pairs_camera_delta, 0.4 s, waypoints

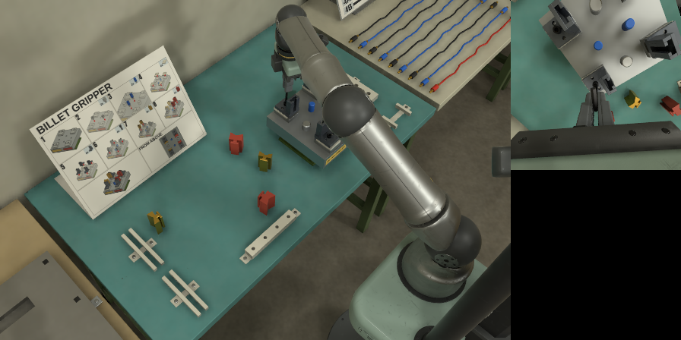R 89 -233 1434, 1 56 83, 29 79 -54, 6. Base. Camera 1251, 0 -57 -82

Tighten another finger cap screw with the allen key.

position x=+0 y=-1 z=+1 rotation rx=+0.0 ry=-31.0 rz=-44.9 grip=-5 | base forward=+0 left=+0 turn_left=+0.0
